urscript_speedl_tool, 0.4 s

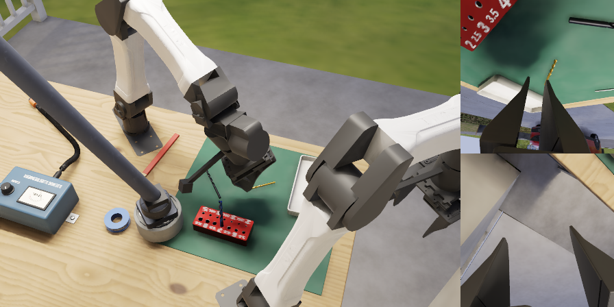R 323 703 454, -1 100 2, -48 -2 88, 75. L 19 769 583, 47 88 9, -26 4 97, 19. Camera 819, -1 75 66, 100 2 0

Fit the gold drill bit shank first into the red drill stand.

speedl(in_tool([0.000, 0.000, 0.000, 0.00, 0.00, 0.00]), a=5) # right
rq_move(0) # right
speedl(in_tool([-0.022, 0.054, 0.066, -0.05, -0.14, -0.08]), a=5) # left
rq_move(190) # left
